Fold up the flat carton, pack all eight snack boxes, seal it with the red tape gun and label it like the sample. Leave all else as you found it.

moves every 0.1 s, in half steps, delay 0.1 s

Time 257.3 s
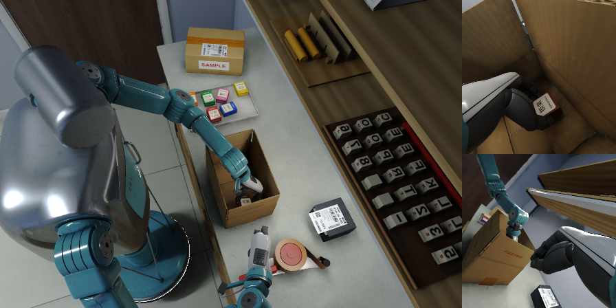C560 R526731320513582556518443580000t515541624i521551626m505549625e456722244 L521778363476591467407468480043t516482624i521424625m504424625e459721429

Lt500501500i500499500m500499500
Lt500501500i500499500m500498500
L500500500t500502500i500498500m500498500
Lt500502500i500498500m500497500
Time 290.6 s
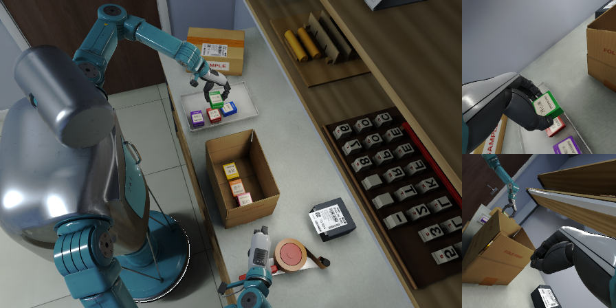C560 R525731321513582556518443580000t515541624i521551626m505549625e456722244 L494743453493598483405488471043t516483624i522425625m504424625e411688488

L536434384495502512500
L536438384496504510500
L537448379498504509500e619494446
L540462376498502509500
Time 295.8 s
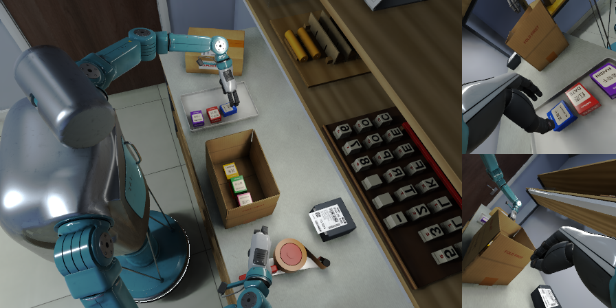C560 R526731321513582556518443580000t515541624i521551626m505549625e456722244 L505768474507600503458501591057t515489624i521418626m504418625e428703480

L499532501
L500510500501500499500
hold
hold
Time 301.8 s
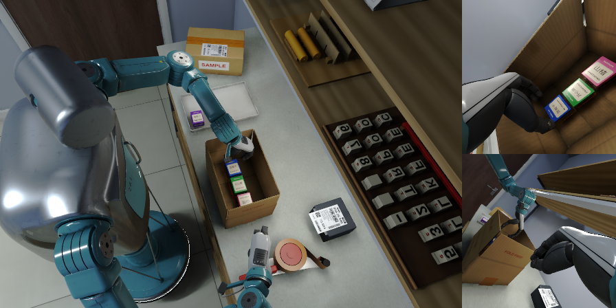C560 R525731321513582556518443580000t515541624i521551626m505549625e456722244 L510748398471596499409472470057t515489625i521418626m504418625e462697453

L486380542500500497500
L472420578500498494500
L463466609498498493500
L459510625497498489500
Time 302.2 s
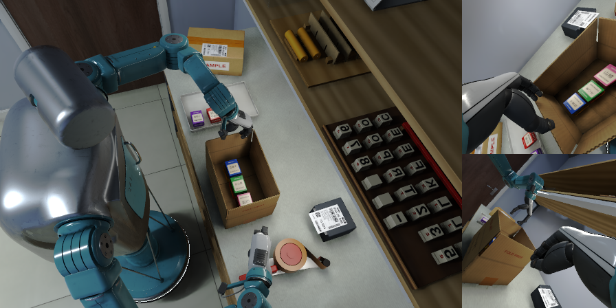C560 R526731320513582556518443580000t515541624i521551626m505549625e456722244 L506731413475597499408476469057t515489625i521418626m504418625e454690466

L460536626497498486500e383506596
L462556619498498485500
L463566615496498483500
L464572613495498482500
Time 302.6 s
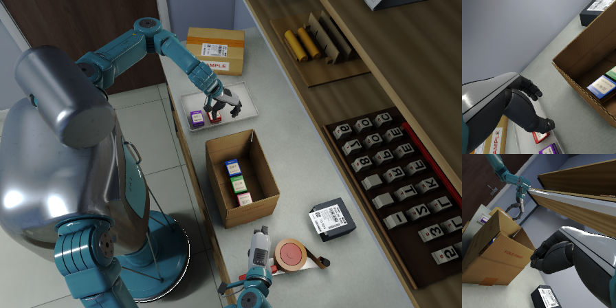C560 R526731320513582556518443580000t515541624i521551626m505549625e456722244 L498741438487599496406486468057t515489625i521418626m504418625e428692483

L466572615495496482500
L465572609496496483500
L471570600498498485500
L478572575498498487500
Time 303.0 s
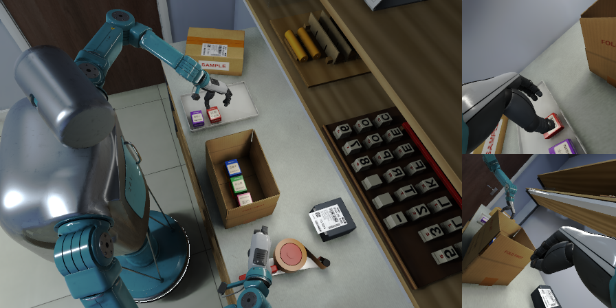C560 R525731320513582556518443580000t515541624i521551626m505549625e456722244 L491756461499600493406497467057t515489625i521418626m504418625e405690489

L486574545
L495568517498500496500
L500556503
L500534500
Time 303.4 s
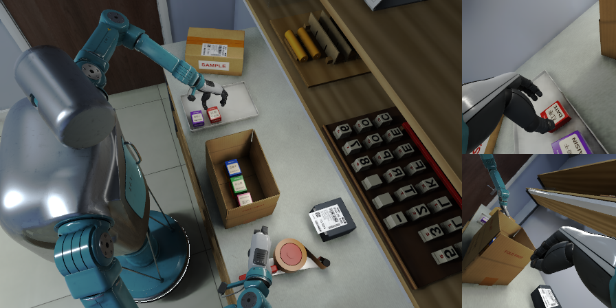C560 R526731320513582556518443580000t515541624i521551626m505549625e456722244 L490770466503600491406500467057t515489625i521418626m504418625e403693489

L500512500
hold
hold
L500520500
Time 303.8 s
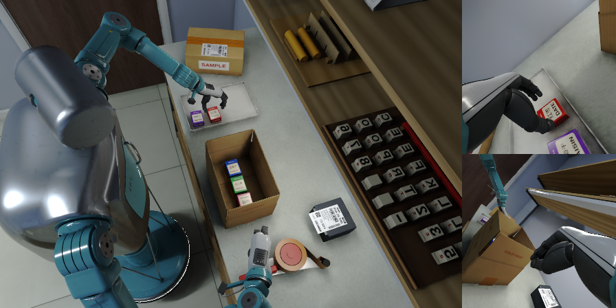C560 R526731320513582556518443580000t515541624i521551626m505549625e456722244 L490772466503600492406500466057t515489625i521418626m504418625e403694488

L500540503500498500500e514510497
L500544503e515514495
L501532501t500497500i500503500m500503500
L499524499t500495500i500505500m500505500
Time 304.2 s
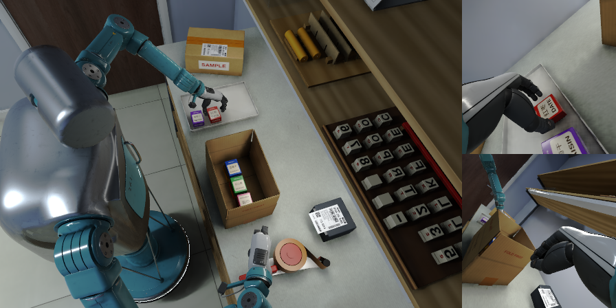C560 R526731321513582556518443580000t515541624i521551626m505549625e456722244 L490779467503600491406500466056t515489625i521418626m504418625e406697487

L499514501i500505500m500505500
L500508500t500495500i500505500m500505500
Lt500496500i500505500m500505500
Lt500501500i500505500m500505500
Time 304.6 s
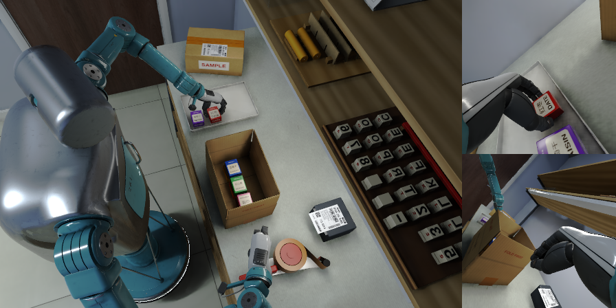C560 R525731321513582556518443580000t515541624i521551626m505549625e456722244 L490782467503600492406500466046t515484625i521424626m504424626e406698487

Lt500498500i500502500m500501500
Lt501493499i500503499m500501499
Lt501487498i500504499m500501499
Li500505499m500502499
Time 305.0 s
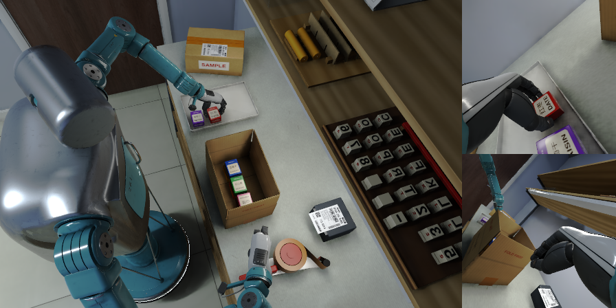C560 R525731320513582556518443580000t515541624i521551626m505549625e456722244 L490782467503600492406500466044t515484624i521425625m504424625e406698487

Lt500488498i500507499m500504499
L500492500t500490499i499508499m500505499
L503444497
L505390488
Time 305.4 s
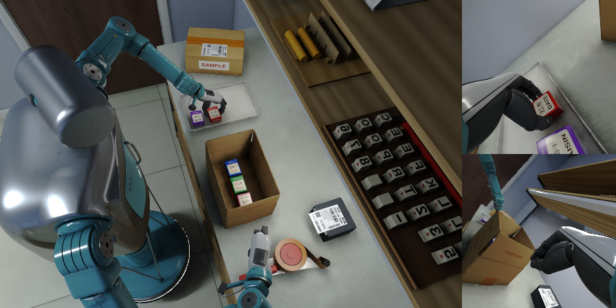C560 R526731321513582556518443580000t515541624i521551626m505549625e456722244 L490777466503600491406500466043t515483624i521425625m504425625e405696488

L512372460500502503500
L519384428499502507500
L527398408498504509500
L531406398496504507500
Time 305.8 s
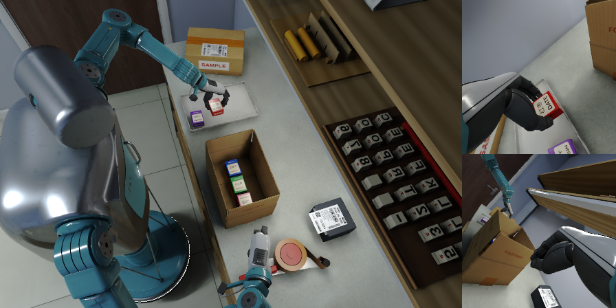C560 R526731320513582556518443580000t515541624i521551626m505549625e456722244 L493753454500600491406497467043t515484624i521426625m504425625e409691488

L531408395496504507500e587498482
L531410395498504509500e599494474
L533414392498504509500e610490462
L536426387e617488449
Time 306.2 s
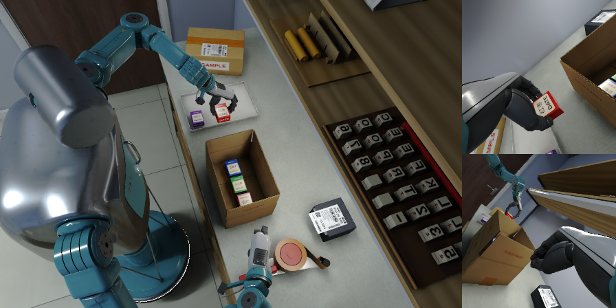C560 R525731321513582555518443580000t515541624i521551626m505549625e456722244 L500734431494599489405491470043t515484624i521426625m504425625e429690483

L540446379499502504500
L541470372499502504500
L543488366
L545498365499502501500
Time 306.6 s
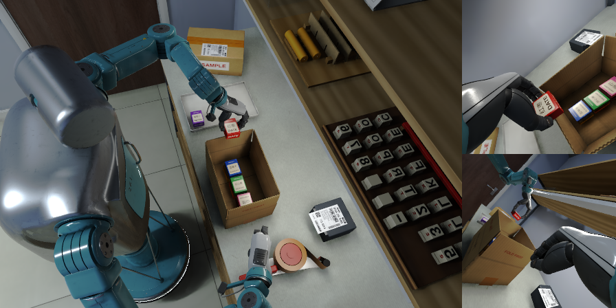C560 R526731321513582555518443580000t515541624i521551626m505549625e456722244 L508726405491599488405488471043t515484624i521426625m504425625e453690466

L543500364e585498386
L543502364e572492382
L543512366499500501500e558496380
L541528375e541506386
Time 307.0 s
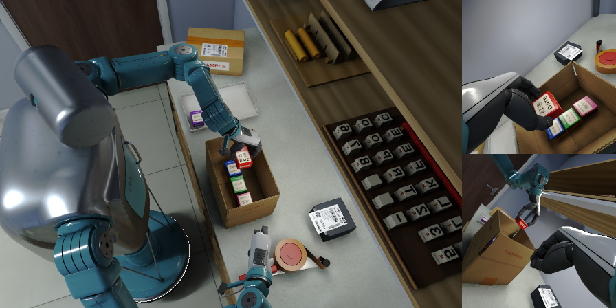C560 R526731320513582555518443580000t515541624i521551626m505549625e456722244 L518727377489599488405486471043t515484624i521426625m504425625e469689441

L530570411e519530417
L518612451499502499500e501554455
L508626483e488564484
L503620497e484562494
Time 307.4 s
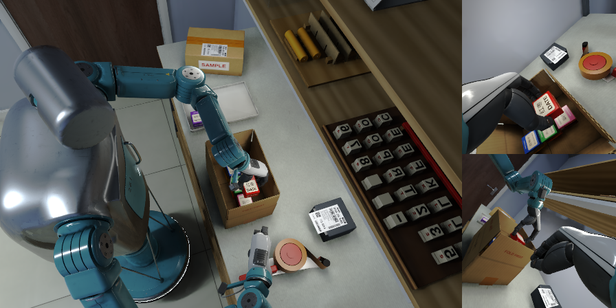C560 R525731321513582556518443580000t515541624i521551626m505549625e456722244 L522746363488599488405486472043t515484624i521426625m504425625e471698428

L499600501e484550496
L497578500e487538496
L499554501e490526496
L500538503t500491499i500505499m500503499e493518496
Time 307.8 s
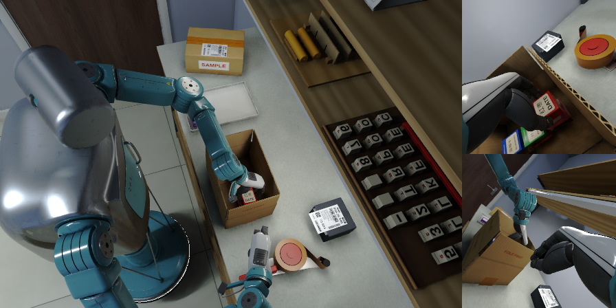C560 R526731320513582556518443580000t515541624i521551626m505549625e456722244 L522763363489599488405486472043t515484624i521426625m504425625e468706427

L500520500t500497500i500502500m500501500
Lt500501500i500499500m500499500
L500500500t500501500i500499500
Lt500502500i500498500m500498500
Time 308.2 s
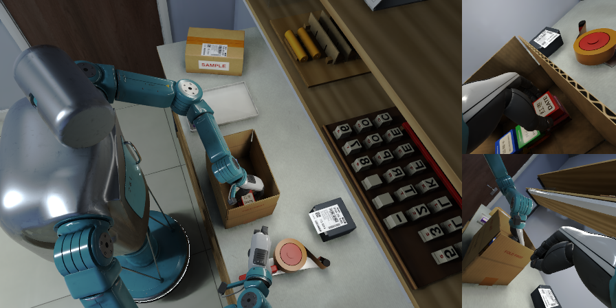C560 R526731320513582556518443580000t515541624i521551626m505549625e456722244 L522766363489599488405486472046t515485625i521424625m504424625e468707427

Lt500502500i500498500m500497500
Lt500505500i500494500m500494500
hold
Lt500502500
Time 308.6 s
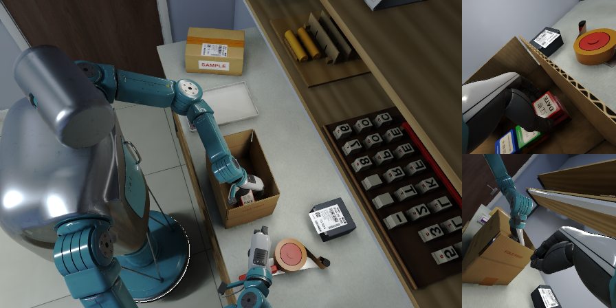C560 R525731320513582556518443580000t515541624i521551626m505549625e456722244 L522766364489599488405486472055t515489625i521419626m504419625e468707427

hold
L500490500
L500442500
L500390500
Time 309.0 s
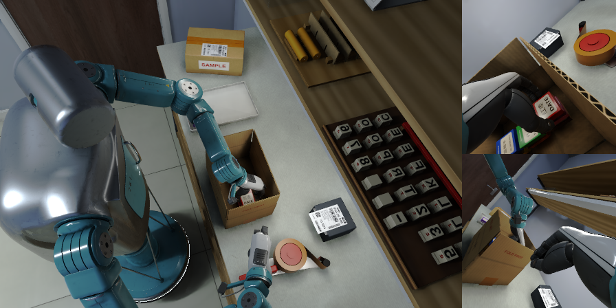C560 R526731321513582556518443580000t515541624i521551626m505549625e456722244 L522761364489599487405486472057t515489625i521418625m504418625e468705428

L499364504e520432513
L495366514e517430520
L484392550e501446550
L471426588e481468586
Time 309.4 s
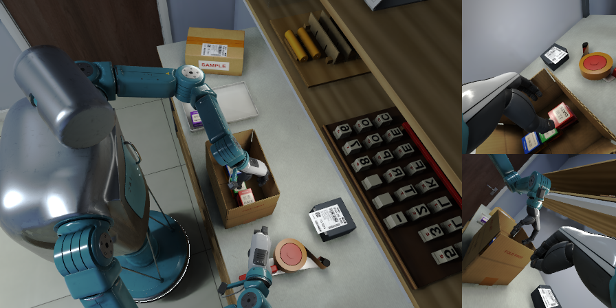C560 R526731320513582556518443580000t515541624i521551626m505549625e456722244 L520735368490599488405486472057t515489625i521418625m504418625e471692434

L461462616501500499500e461486611
L456488631e443500619
L455502635e428502621
L455504635501500501500
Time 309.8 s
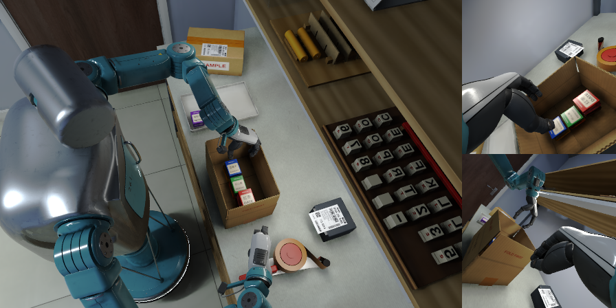C560 R526731320513582556518443580000t515541624i521551626m505549625e456722244 L512730394491599488405488472057t515489625i521418625m504418625e460691458

L452506632501500499500
L451512631
L443528622503500497500
L436544615506500497500
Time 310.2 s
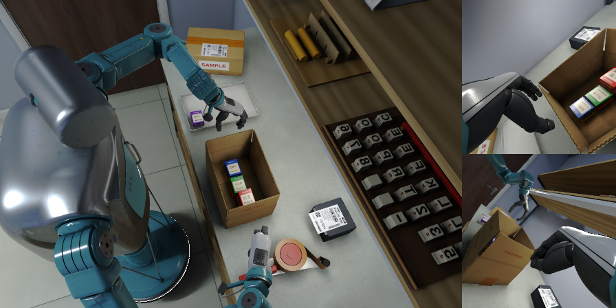C560 R525731321513582556518443580000t515541624i521551626m505549625e456722244 L501732421493599489404490472057t515489625i521418625m504418625e437691478

L431558605504500496500
L427566598504500496500
L424570596505500494500
L425570594504502493500
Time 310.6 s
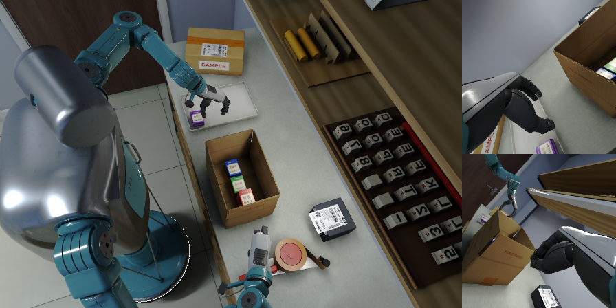C560 R525731321513582556518443580000t515541624i521551626m505549625e456722244 L486746442497600492404495472057t515489625i521418625m504418625e409690488

L428570591504502493500
L434568584504500496500
L453572560503500497500
L475574534
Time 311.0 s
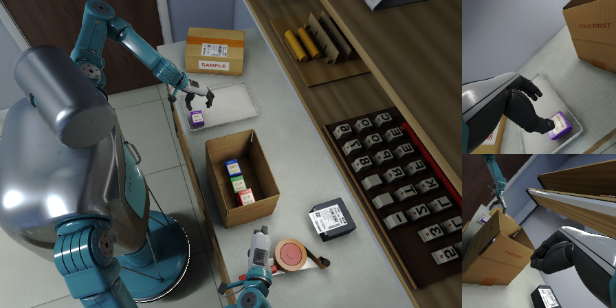C560 R525731320513582556518443580000t515541624i521551626m505549625e456722244 L473760459501600495404499473057t515489625i521418625m504418625e391683489

L491568513
L497554503
L500530500
hold
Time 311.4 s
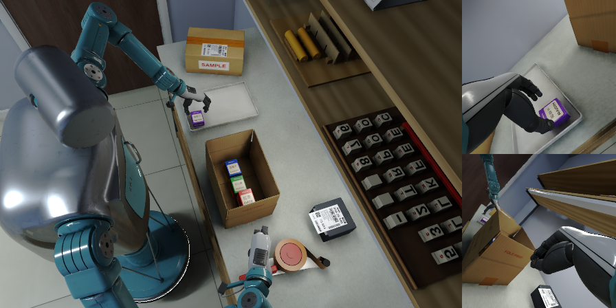C560 R526731321513582556518443580000t515541624i521551626m505549625e456722244 L472772461501600494404499473057t515489625i521418625m504418625e393687489

hold
L500500500
L500504500
L501520501
L501536501
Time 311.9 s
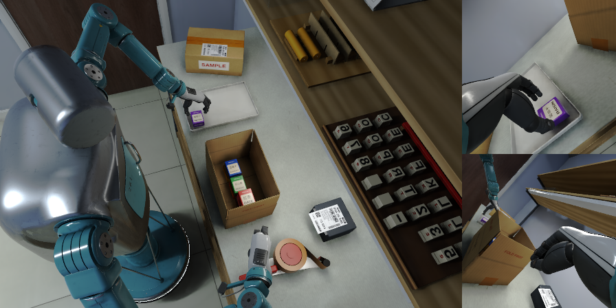C560 R525731320513582556518443580000t515541624i521551626m505549625e456722244 L472773461501600495404499473057t515489625i521418625m504418625e394687489

L501540501
L501534501t501496500i500503500m500503500
L500524500t501494500i500505500m500505500
L500514500m500505500e508504500
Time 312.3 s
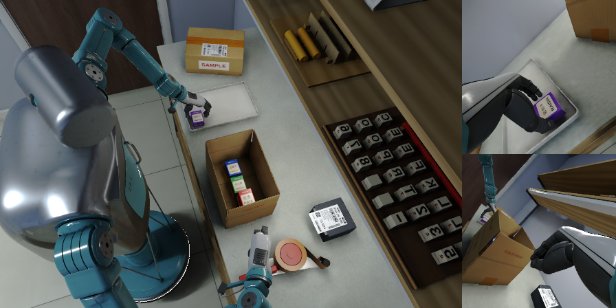C560 R526731321513582556518443580000t515541624i521551626m505549625e456722244 L472780461501600495404499473052t515487625i521420625m504420625e396691489

L500508500t500495500i500505500m500505500e507498501
Lt500496500i500505500m500505500
Lt500501500i500505500m500502500
L499502499t500497500i500502500
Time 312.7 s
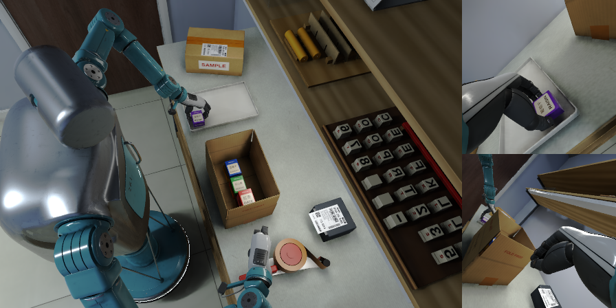C560 R526731320513582556518443580000t515541624i521551626m505549625e456722244 L472781461501600495404499473045t515485625i521425626m504424626e397691489

Lt500492499i500503499m500501499
L500502500t501488498i500505499m500502499
hold
Lt501489498i500507499m500505499
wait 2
L503442497
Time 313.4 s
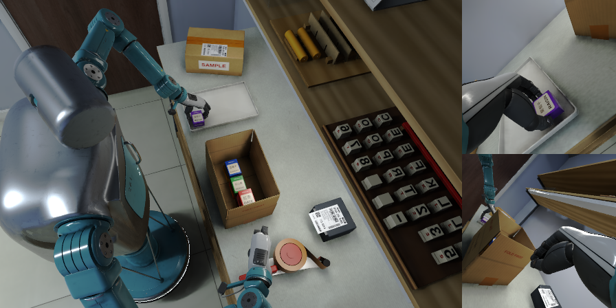C560 R525731320513582556518443580000t515541624i521551626m505549625e456722244 L472782461501600495404499473043t515483624i521425625m504424625e397691489

L509388490
L528372466499500501500
L547386440499500504500
L563400422499500507500
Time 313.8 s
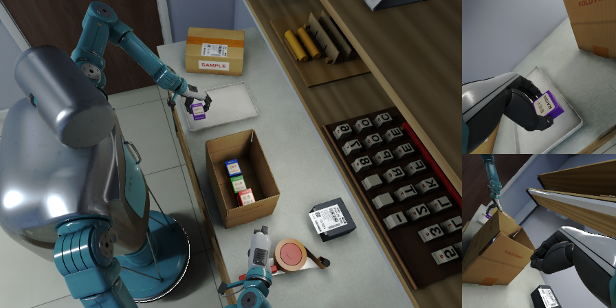C560 R525731320513582556518443580000t515541624i521551626m505549625e456722244 L476761456500600494404499473043t515483624i521425625m504424625e396686490

L568408416498500509500
L570412412498500509500e618518483
L570412412499498507500e628508473
L569416409497498506500e633500459
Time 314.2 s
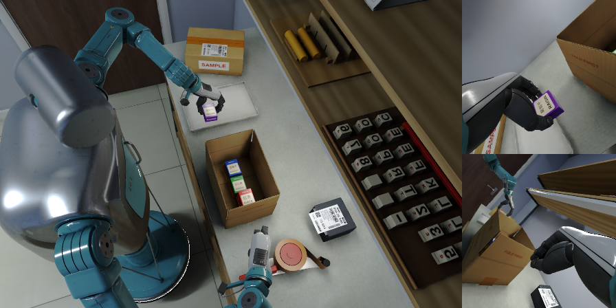C560 R525731321513582555518443580000t515541624i521551626m505549625e456722244 L490741439494600493404493473043t516483624i521425625m504424625e420690486

L569424403497498506500e633492446
L564442391499500504500e631490430
L558462380499500504500e624494415
L551484370e613498403
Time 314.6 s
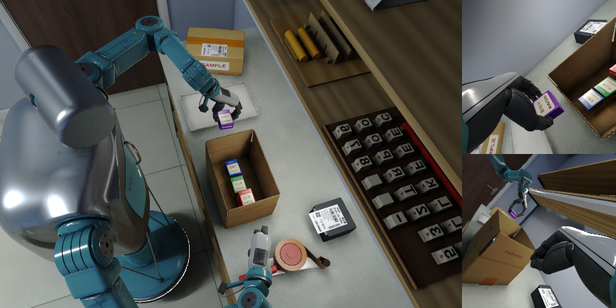C560 R526731321513582555518443580000t515541624i521551626m505549625e456722244 L504727417490599492405488472043t516483624i521425625m504424625e447688472

L548498368499500501500
L545514368
L541532378499500501500
L527576414
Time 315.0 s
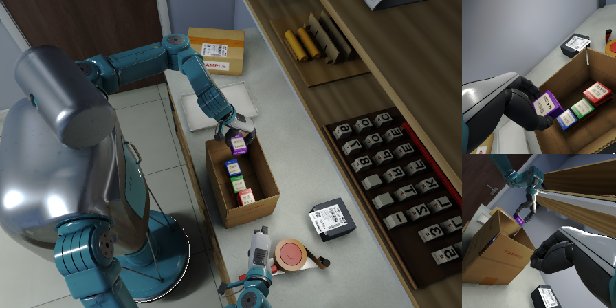C560 R526731320513582555518443580000t515541624i521551626m505549625e456722244 L514728390488599491405486472043t516483624i521425625m504424625e465690450

L515614454e507552460
L506628484e491558483
L501620499e484556494
L499600501
